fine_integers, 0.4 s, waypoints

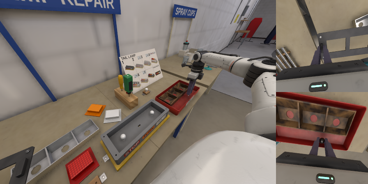R 374 -681 52, -8 -1 -100, 16 -99 0, 22. L 401 508 165, 0 0 -100, -5 -100 0, 11. Base. Camera 141 -49 474, 65 -45 -61, -57 -82 0
37361,-68144,5193,31213,2489,-1191,2246,40125,50846,16461,31386,-714,-49,1112,0,0,0

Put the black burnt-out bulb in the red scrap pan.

37359,-68145,4194,31219,2493,-1164,3646,40123,50827,16520,31324,-710,-46,0,-17,4,-2
